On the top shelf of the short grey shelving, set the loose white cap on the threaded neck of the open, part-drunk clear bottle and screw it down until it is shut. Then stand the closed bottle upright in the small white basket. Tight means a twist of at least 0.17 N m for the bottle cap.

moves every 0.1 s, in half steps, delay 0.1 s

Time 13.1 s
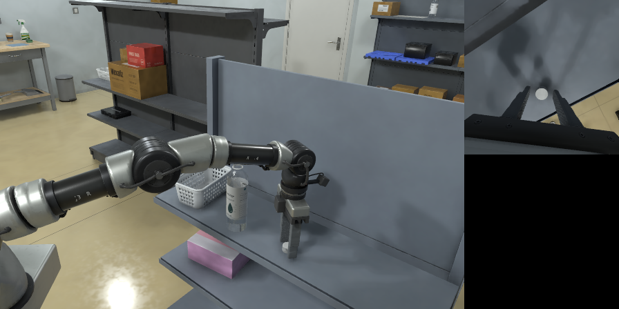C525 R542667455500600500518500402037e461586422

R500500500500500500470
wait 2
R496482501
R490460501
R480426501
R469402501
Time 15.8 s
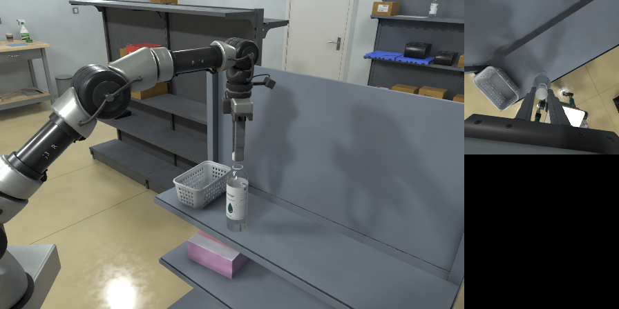C525 R505610481500600500518500402029e435549430

hold
R502502499
R503506497
R503510497
R502512499
R500512500
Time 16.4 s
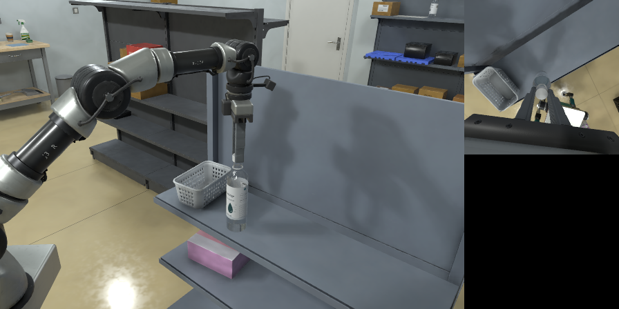C525 R506611481500600500518500402029e435549429

R500512500
R500512500
R500512500
R500512500
R500512500
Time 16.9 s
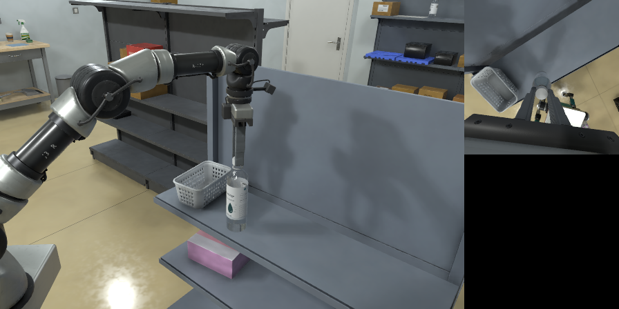C525 R506613481500600500518500402029e435549429

R500510500
hold
R500500500
hold
hold
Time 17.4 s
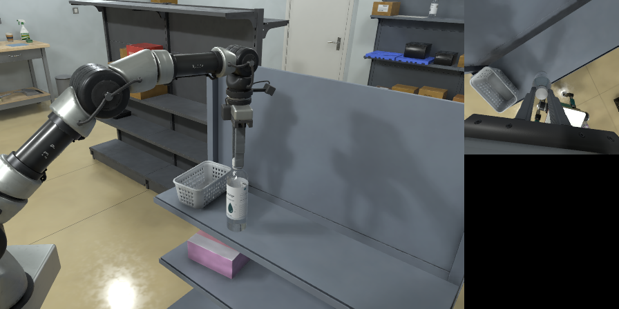C525 R506614481500600500518500402029e435549429

hold
hold
hold
R500504500500524500500
R500510500500550500500
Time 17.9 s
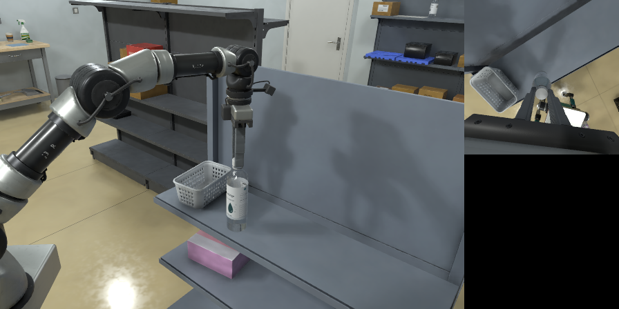C525 R506614481500600500516500401029e435549429

R501512502500588500500
R501516502500616500500
R501516502500634500500
R501516502500642500500
R501516502500646500500
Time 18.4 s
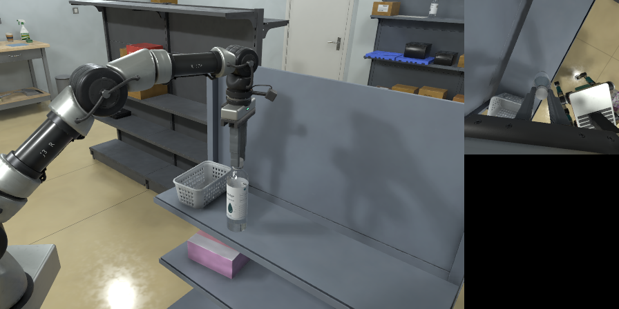C525 R506614481500600500443501418029e433548431

R501516502500646500500
R500516500498646501500e487504522
R500516500498646501500e486506523
R500516500498646501500e486506523
R500516500498646501500e489508520
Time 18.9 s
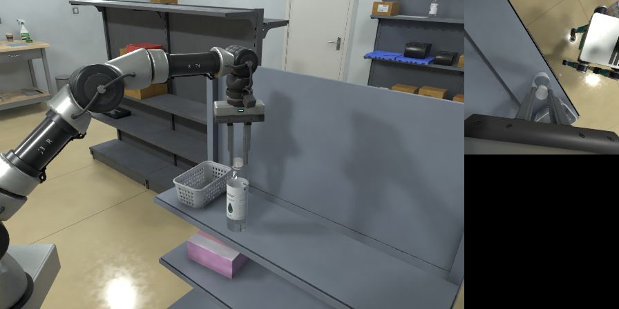C525 R506614481501600500400500506029e431549435

R500516500498646501500e490508519
R500516500500648503500e489510518
R500516500500648503500
R500516500500646503500
R500520500498646501500
